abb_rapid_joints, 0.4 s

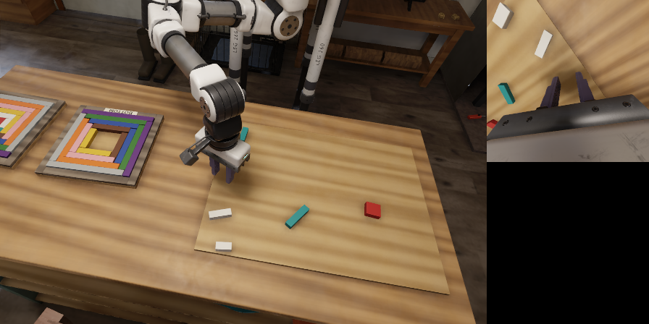R joints 60 101 -88 101 -78 90 66, 738 -71 81, -1 0 -100, -40 -92 0, 31. Torso joints 577. Base. Camera 1125 13 641, -61 -6 -79, -17 98 6
MoveAbsJ [59.7,100.9,-87.7,101.5,-78.4,90.2,65.5], vmax, fine, tool0;
g_MoveTo 30.6;
Set_torso [577.5];
Set_base [0.0,0.0,0.0];

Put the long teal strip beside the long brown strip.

MoveAbsJ [46.5,101.9,-89.6,98.0,-77.8,88.4,81.8], vmax, fine, tool0;
Set_torso [576.5];
